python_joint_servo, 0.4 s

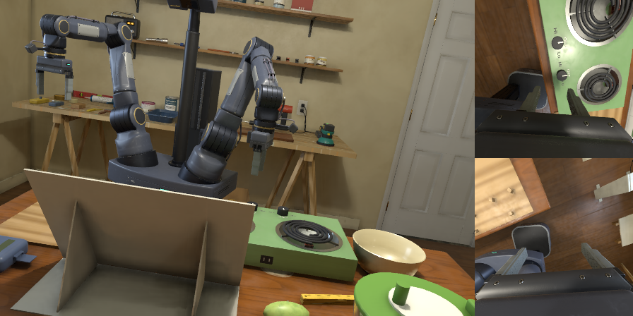R joints 1 -9 0 99 -20 89 -1, 321 -318 311, 0 0 -100, 1 -100 0, 110. L joints 27 -15 -8 119 -20 65 65, 236 411 194, 1 1 -100, 100 5 1, 53. Torso joints 433. Base. Camera 1312 705 502, -92 -31 -25, -35 93 14
right.servo_j([0.017, -0.152, 0.003, 1.730, -0.348, 1.559, -0.020])
right.gripper.move(0.110)
left.servo_j([0.476, -0.265, -0.134, 2.071, -0.350, 1.136, 1.128])
left.gripper.move(0.053)
torso.move(0.433)
base.move(0.000, 0.000, 0.000)

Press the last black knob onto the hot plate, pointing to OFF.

left.servo_j([0.474, -0.406, -0.109, 2.035, -0.341, 1.324, 1.097])
left.gripper.move(0.110)
